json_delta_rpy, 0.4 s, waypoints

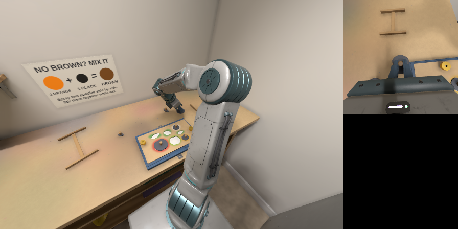R 467 -249 78, -3 -57 -82, -100 6 -1, 12. Base. Head -31 40. Camera -4 106 532, 65 -40 -65, -52 -85 0

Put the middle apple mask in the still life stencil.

{"arm": {"position": {"x": -117.3, "y": 107.6, "z": 13.1}, "rotation": {"roll": 0.5, "pitch": 0.9, "yaw": -8.2}, "grip": 0.00}}
